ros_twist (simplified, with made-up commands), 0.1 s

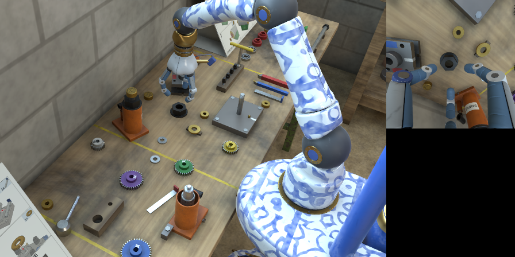R 534 -172 91, 0 2 -100, -8 100 2, 62, tips 0 -39 146, 34 19 147, -34 20 147. Base. Camera 66 810 962, 28 -67 -69, -89 -45 7

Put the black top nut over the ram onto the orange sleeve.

twist: {linear: {x: 0.006, y: -0.010, z: -0.104}, angular: {x: 0.00, y: 0.00, z: 0.00}}
gripper: {position: 0.062}
thumb: {thumb_x: 0.000, thumb_y: 0.000, thumb_z: 0.000}
index: {index_x: 0.000, index_y: 0.000, index_z: 0.000}
middle: {middle_x: 0.000, middle_y: 0.000, middle_z: 0.000}
cmd_vel: {linear: {x: 0.000, y: 0.000}, angular: {z: 0.00}}
